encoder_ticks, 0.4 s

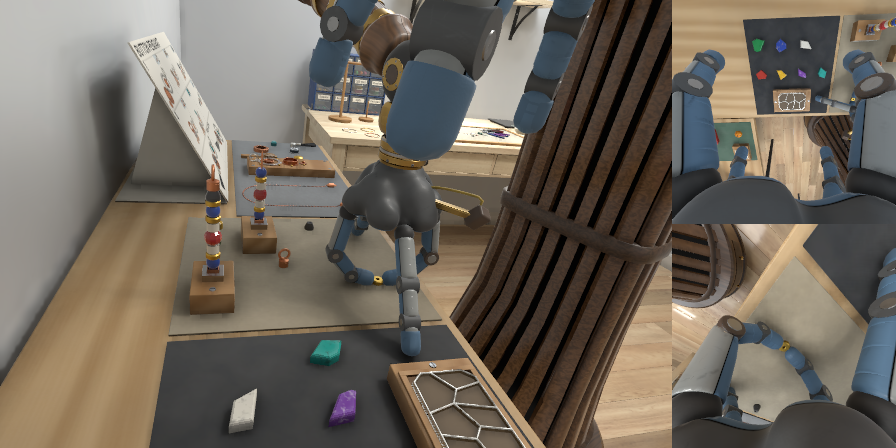R joints 16 88 -113 102 -97 68 -68, 585 49 0, 0 0 -100, 91 -42 0, 12, tips 0 -15 162, 143 0 160, 0 16 162, -143 0 160. L joints -40 93 80 95 -87 -98 58, 752 279 292, 11 -4 -99, 38 -92 8, 195, tips 0 110 179, 110 0 179, 0 -110 179, -110 0 179. Torso joints 351. Camera 952 411 319, -55 -72 -42, -82 56 12
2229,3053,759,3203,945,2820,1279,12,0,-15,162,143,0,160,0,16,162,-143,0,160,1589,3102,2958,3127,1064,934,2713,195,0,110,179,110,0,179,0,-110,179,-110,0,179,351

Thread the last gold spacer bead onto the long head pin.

2230,3054,760,3205,946,2821,1279,0,0,-12,160,133,0,168,0,11,159,-131,0,169,1589,3102,2958,3126,1064,933,2713,195,0,110,179,110,0,179,0,-110,179,-110,0,179,351
